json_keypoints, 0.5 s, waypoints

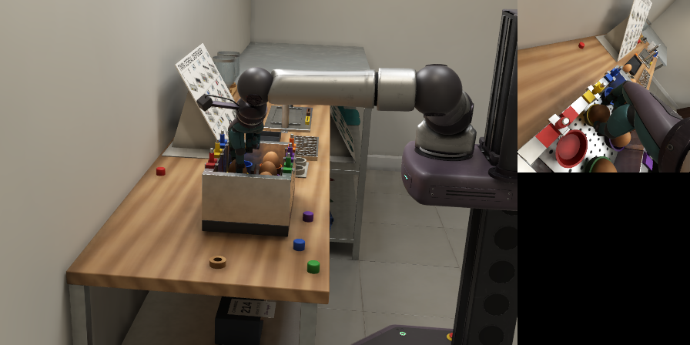R 548 194 109, 0 0 -100, 28 -96 0, 20, tips 15 22 125, 15 71 126, 7 45 64, -10 42 58, -22 41 53. Base. Camera 375 1628 593, 8 -94 -33, -99 -10 3
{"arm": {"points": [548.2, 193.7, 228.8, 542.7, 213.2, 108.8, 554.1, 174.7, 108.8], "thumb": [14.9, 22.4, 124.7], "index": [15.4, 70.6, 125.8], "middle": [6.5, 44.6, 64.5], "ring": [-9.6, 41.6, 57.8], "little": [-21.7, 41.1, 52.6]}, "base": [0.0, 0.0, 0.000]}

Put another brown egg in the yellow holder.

{"arm": {"points": [547.6, 193.1, 233.4, 541.1, 216.1, 113.4, 554.6, 170.5, 113.3], "thumb": [14.7, 16.4, 124.7], "index": [15.1, 76.4, 125.8], "middle": [6.5, 44.2, 65.5], "ring": [-9.7, 41.7, 58.7], "little": [-21.6, 41.1, 53.6]}, "base": [0.0, 0.1, 0.000]}
